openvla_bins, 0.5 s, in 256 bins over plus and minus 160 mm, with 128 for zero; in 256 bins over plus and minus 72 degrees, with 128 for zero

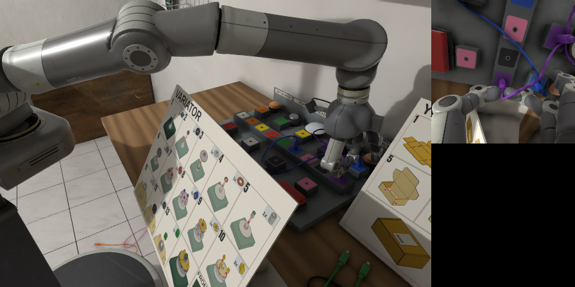R 299 59 696, 12 85 51, 75 -41 51, 4, tips 0 -16 158, 30 95 176, 0 12 160, -30 95 176. Base. Camera 1384, -4 -83 -56

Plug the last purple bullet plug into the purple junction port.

128 133 132 128 128 128 0 128 128 128 128 128 128 128 128 128 128 128 128 128 128 128
